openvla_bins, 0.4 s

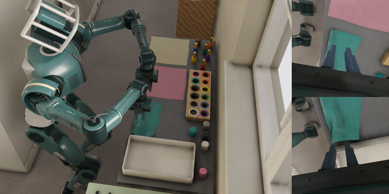R -30 97 1622, 0 67 74, 99 11 -10, 22. L 6 -44 1750, 0 66 75, 99 11 -10, 22. Base. Camera 1399, 0 -67 -75

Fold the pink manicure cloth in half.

128 128 128 128 128 128 50 128 128 128 128 128 128 52 128 135 128
